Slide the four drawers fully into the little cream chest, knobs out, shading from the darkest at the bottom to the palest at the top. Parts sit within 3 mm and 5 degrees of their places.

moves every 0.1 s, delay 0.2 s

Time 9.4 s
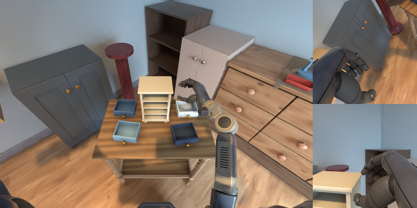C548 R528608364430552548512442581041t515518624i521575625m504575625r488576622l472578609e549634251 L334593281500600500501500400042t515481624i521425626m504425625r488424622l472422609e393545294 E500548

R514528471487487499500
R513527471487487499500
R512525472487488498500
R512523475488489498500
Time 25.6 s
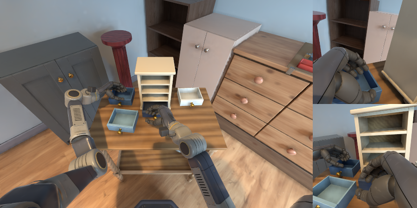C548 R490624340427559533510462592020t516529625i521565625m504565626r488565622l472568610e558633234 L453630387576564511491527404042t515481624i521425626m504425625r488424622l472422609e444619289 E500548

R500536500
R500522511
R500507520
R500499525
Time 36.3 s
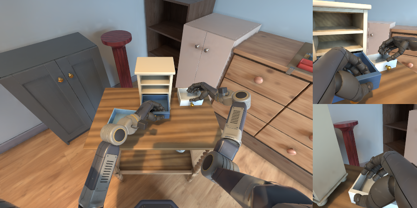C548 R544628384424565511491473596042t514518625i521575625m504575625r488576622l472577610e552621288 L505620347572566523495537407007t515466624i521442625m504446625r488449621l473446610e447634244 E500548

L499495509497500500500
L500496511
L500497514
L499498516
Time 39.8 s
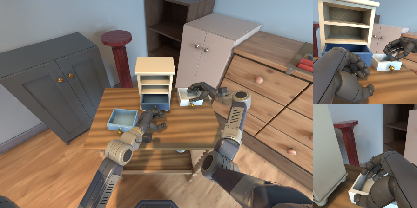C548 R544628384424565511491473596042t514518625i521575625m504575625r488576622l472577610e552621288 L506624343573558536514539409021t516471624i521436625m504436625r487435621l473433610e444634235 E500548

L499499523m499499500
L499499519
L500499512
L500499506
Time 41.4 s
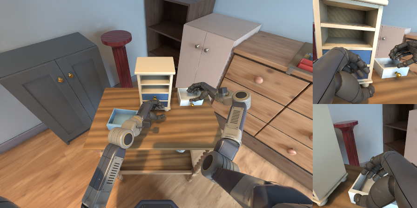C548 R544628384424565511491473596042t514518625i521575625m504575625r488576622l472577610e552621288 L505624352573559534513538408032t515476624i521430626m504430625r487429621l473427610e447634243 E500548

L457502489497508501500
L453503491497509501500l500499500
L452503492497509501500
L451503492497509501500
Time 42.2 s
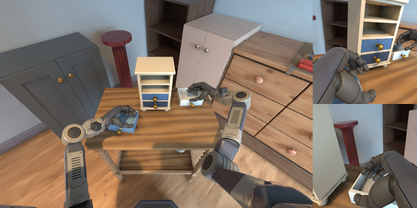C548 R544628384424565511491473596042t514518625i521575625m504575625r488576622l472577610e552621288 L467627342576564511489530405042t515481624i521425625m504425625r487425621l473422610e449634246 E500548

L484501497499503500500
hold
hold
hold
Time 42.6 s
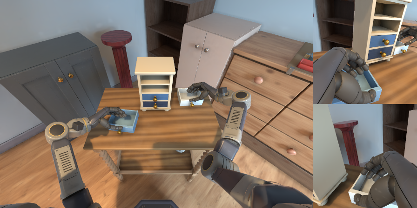C548 R544628384424565511491473596042t514518625i521575625m504575625r488576622l472577610e552621288 L460628341577564506484528405042t515481624i521425625m504425625r487425621l473422610e449634251 E500548

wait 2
L503507499t500495500i500505500m500505500r500505500l500503500
L506516499
L508523499i500505500m500505500r500505500l500503500
L508524499t500497500i500505500m500505500r500505500l500503500
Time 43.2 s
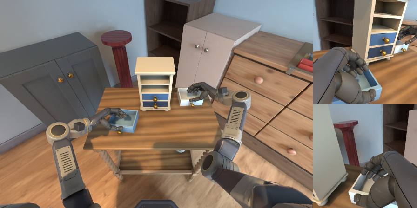C548 R544628384424565511491473596042t514518625i521575625m504575625r488576622l472577610e552621288 L461630341577564506484528405037t515479624i521427625m504427625r487427621l473424610e449634251 E500548

L506521499500499501500t500497500i500505500m500505500r500505500l500504500
L503515499t500497500i500505500m500505500r500505500
L501507499500500500500t500496500i500505500m500505500r500505500l500504500
Li500505500m500505500r500505500l500505500
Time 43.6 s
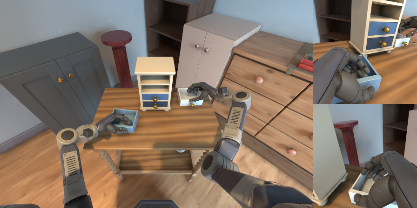C548 R544628384424565511491473596042t514518625i521575625m504575625r488576622l472577610e552621288 L463640341576565506484528405026t515475624i521434626m504434625r487434621l473428610e449634246 E500548

Lt500496500i500506500m500506500r500505500l500505500
Lt500496500i500506500m500506500r500505500l500505500
Lt500496500i500506500m500506500r500505500l500506500
Lt499496500i500506500m500506500r500505500l500506500
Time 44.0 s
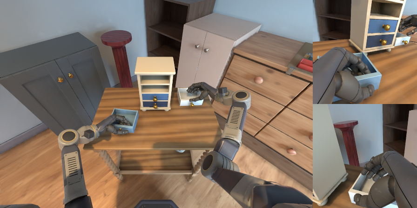C548 R544628384424565511491473596042t514518625i521575625m504575625r488576622l472577610e552621288 L464641341576564506484528405016t515471624i521440626m504440626r487440621l473434610e449634245 E500548

Lt499501500i500501499m500506499r500505500l500506500
L500500499t500494499i500505498m500501499r500506500l500510500
Lt501483495i499510496m500502498r500505500
Lt503473489i499515494m501504497
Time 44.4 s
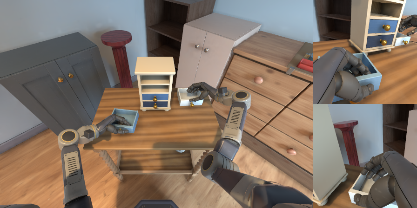C548 R544628384424565511491473596042t514518625i521575625m504575625r488576622l472577610e552621288 L464641341576564506484528405010t515470625i521443626m504447625r487447622l473443610e449634245 E500548

Lt503471488i499516494m501506497l498501499
Li499518493m501507497r501504498l497501500
L500498499
L500489498501500500500t501480493i497514495m500505498
L500478498502499500500r500502499l496500500
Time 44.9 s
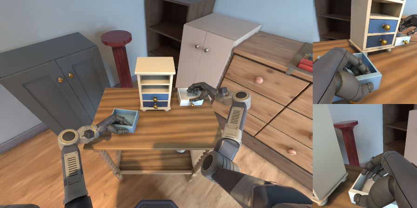C548 R544628384424565511491473596042t514518625i521575625m504575625r488576622l472577610e552621288 L463641341576565506484528405007t516467624i523444626m505447625r488450621l474448609e449634245 E500548

L500467498503498500500t500478492i497514494
L500459497504498500500t501476491i499517493m500505497l501501499
L500455497504499500500t501474489i500518492m500506497
L500456494504499500500t501473489i499519492r501502499
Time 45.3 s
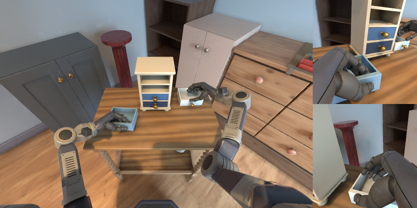C548 R544628384424565511491473596042t514518625i521575625m504575625r488576622l472577610e552621288 L463633340576565509486530406007t517467624i520443626m504447625r487451621l471448610e449634246 E500548

L501461483504498500500i498518492l500501500
L505468472505498500500
L520480476505498501500
L536490489505498501500
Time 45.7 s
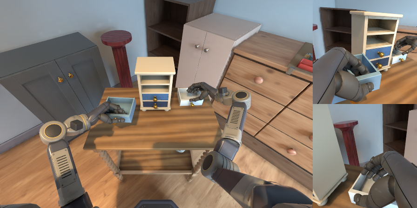C548 R544628384424565511491473596042t514518625i521575625m504575625r488576622l472577610e552621288 L464614337575564515488535407006t516467624i519444626m504447625r488451621l473449609e449634248 E500548

L543495500505498500500
L543497507505498500500
L543497510504498500500
L543497510504498500500
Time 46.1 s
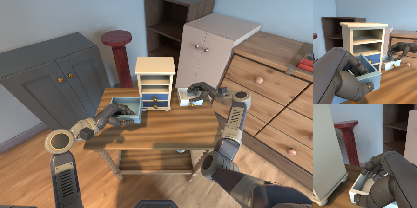C548 R544628384424565511491473596042t514518625i521575625m504575625r488576622l472577610e552621288 L477608332574564522490542410006t516466624i519444626m504447625r488451621l473450609e449634238 E500548

L542497510504498500500
L539498510504498500500
L531498508
L522499505502499500500t500473489i501519492r500501500
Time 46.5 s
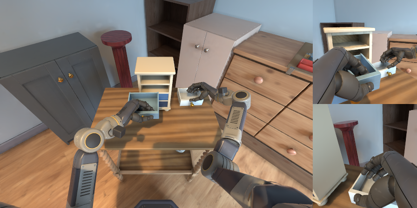C548 R544628384424565511491473596042t514518625i521575625m504575625r488576622l472577610e552621288 L498607338573562528493548412006t516466624i519444626m504447625r488451621l473450609e447634239 E500548

L511498502
L503499500
L500499499501500500500
L499500499i498517493r500504498
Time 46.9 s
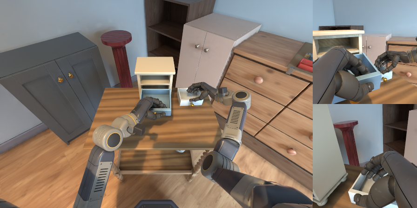C548 R544628384424565511491473596042t514518625i521575625m504575625r488576622l472577610e552621288 L506607340573562530494550413006t516467624i522444626m504447625r488450622l473450609e447634242 E500548

hold
Lt502473489
Lt501473489i497510496
Lt500473488i497511496
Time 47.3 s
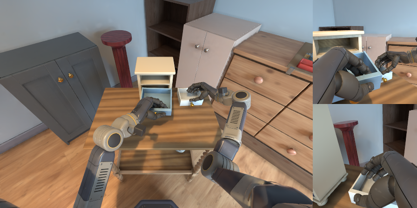C548 R544628384424565511491473596042t514518625i521575625m504575625r488576622l472577610e552621288 L506607340573562531494550414006t517467624i524444626m504447625r487450622l473450609e447634241 E500548

Lt498473488
Lt497474489r501502499
Lt495475489i498514495
hold
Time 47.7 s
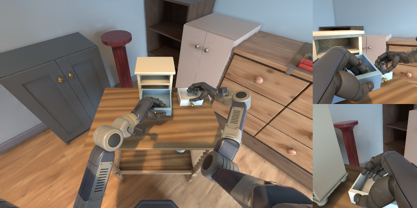C548 R544628384424565511491473596042t514518625i521575625m504575625r488576622l472577610e552621288 L506607340573562531494550414006t518465624i522442627m504447625r487451621l473450609e447634241 E500548

hold
hold
hold
L500499502501498501500
L500500504501496501500
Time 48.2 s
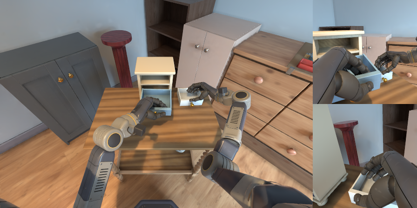C548 R544628384424565511491473596042t514518625i521575625m504575625r488576622l472577610e552621288 L506607340573562531494550414006t516465624i521442627m504446626r487450622l473450609e447634241 E500548

L499500505501496501500
L499500505501496501500
L500501506
L500501507
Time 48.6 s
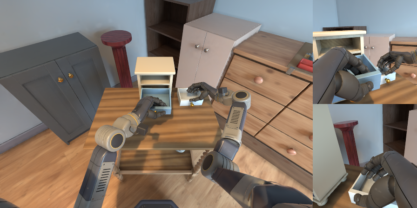C548 R544628384424565511491473596042t514518625i521575625m504575625r488576622l472577610e552621288 L505607342570562535497551414006t516465624i521442627m504446626r487450622l473450609e447634242 E500548

L499501506
L499501504
L499501503497500501500
L499499503494500501500
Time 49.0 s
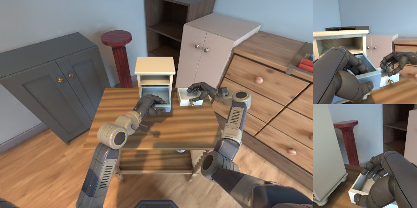C548 R544628384424565511491473596042t514518625i521575625m504575625r488576622l472577610e552621288 L506608345569562536498551414006t516465624i521442627m504446626r487450622l473450609e447634244 E500548

L499496503493500500500
L500494503492500500500
L500492504493500500500e511498520
L499493506495499500500
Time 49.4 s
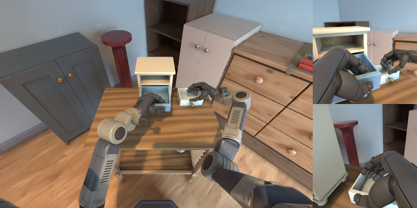C548 R544628384424565511491473596042t514518625i521575625m504575625r488576622l472577610e552621288 L505608347569565531498545411006t516465624i521442627m504446626r487449622l472450609e449634249 E500548

L500495509497500500500
L499496512
L499497514
L500499515
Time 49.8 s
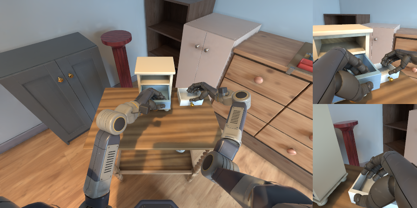C548 R544628384424565511491473596042t514518625i521575625m504575625r488576622l472577610e552621288 L505605350569567526499537407006t516465624i521442627m504446626r487449622l472450609e452633256 E500548

L500499514
L499499510501500500500
L499499505
hold
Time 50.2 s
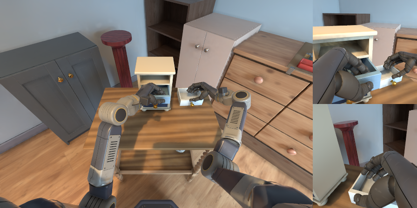C548 R544628384424565511491473596042t514518625i521575625m504575625r488576622l472577610e552621288 L505605356569567525498537407006t516465624i521442627m504446626r487449622l472450609e454632262 E500548

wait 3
Lt501482493i499511496m500505497r501502499
Lt500494498i500504499m500502499r500501500
Lt500501500i500499500m500499500r500499500l500499500
Lt499502500i500498500m500498500r500498500l500497500
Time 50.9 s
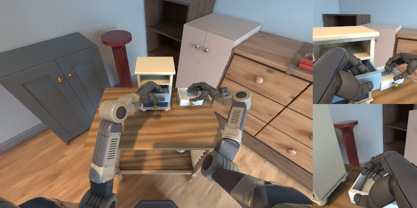C548 R544628384424565511491473596042t514518625i521575625m504575625r488576622l472577610e552621288 L505605358569567526498537407007t517465624i521442627m503446625r488449622l472450609e454632263 E500548

Lt499502500i500497500m500496500r500496500l500496500
Lt499503500i500496500m500496500r500495500l500495500
Lt499506500i500493499m500491500r500492499l500486500
Li500496499r500491499
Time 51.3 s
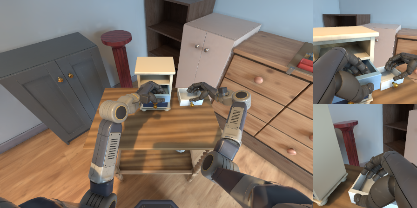C548 R544628384424565511491473596042t514518625i521575625m504575625r488576622l472577610e552621288 L505605358569567526498538407013t516468624i521439627m503443625r487446622l473446609e454632263 E500548

Lt499501500m501496500r500492500l500492500
Li500501500l500497500
L500498499
L499490498500499499500
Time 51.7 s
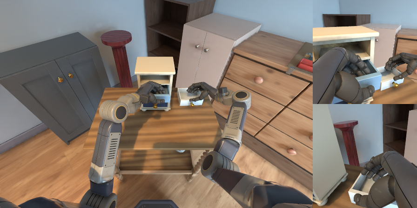C548 R544628384424565511491473596042t514518625i521575625m504575625r488576622l472577610e552621288 L505605358569567526498538407023t515473624i521434626m504435625r487436621l473434609e454632263 E500548

L498481496501497498500
L498475490501496496500
L498473481501495495500
L500484467501494495500
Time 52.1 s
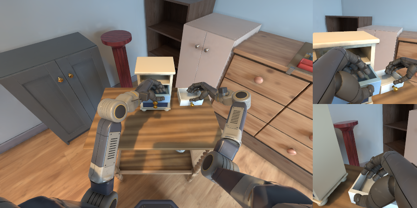C548 R544628384424565511491473596042t514518625i521575625m504575625r488576622l472577610e552621288 L505599357570566528502538408022t515472624i521435626m504435625r487435622l473433609e455631264 E500548

L503501457501495495500
L503519462500496496500
L502532476500498498500
L501537490500499499500
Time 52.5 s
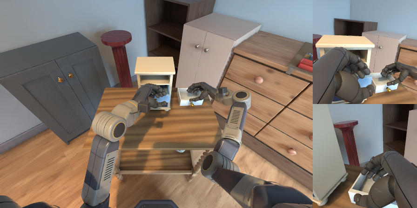C548 R544628384424565511491473596042t514518625i521575625m504575625r488576622l472577610e552621288 L506597341572559536513539409022t515472624i521435626m504435625r487435622l473433609e450634249 E500548

L500535501500500499500
L500522511
L500508520
L500500525
